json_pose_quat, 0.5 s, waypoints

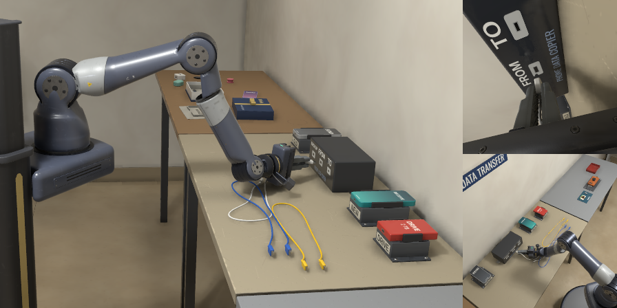R 528 -494 56, 95 -31 -10, -7 9 -99, 8. Base. Camera -1223 -1277 696, 82 48 -31, 52 -85 5
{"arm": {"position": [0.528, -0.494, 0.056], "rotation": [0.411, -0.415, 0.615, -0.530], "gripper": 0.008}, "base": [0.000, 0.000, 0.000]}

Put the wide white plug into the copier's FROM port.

{"arm": {"position": [0.532, -0.498, 0.056], "gripper": 0.000}}
